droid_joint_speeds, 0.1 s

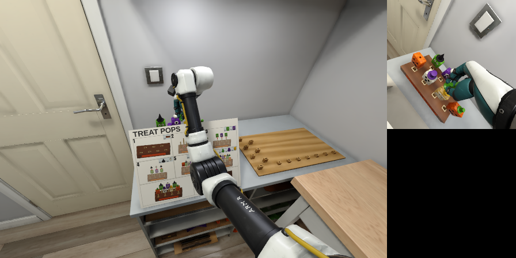R joints 63 2 84 9 -106 -8, 647 -220 226, 0 0 -100, 98 22 0, 6, tips 15 36 124, 24 56 125, 6 57 125, -10 42 60, -21 40 55. Torso joints 286. Base. Head -23 33. Camera 116 -38 579, 72 -33 -61, -40 -92 3

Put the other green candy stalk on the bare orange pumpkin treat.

[0.22, -0.43, -0.51, 0.03, 0.20, -0.39, 1.00, 0.000, 0.000, 0.000, 0.000, 0.000, 0.000, 0.000, 0.000, 0.000, 0.000, 0.000, 0.000, 0.000, 0.000, 0.000, 0.000, 0.000, 0.000, 0.00, 0.00, 0.00]
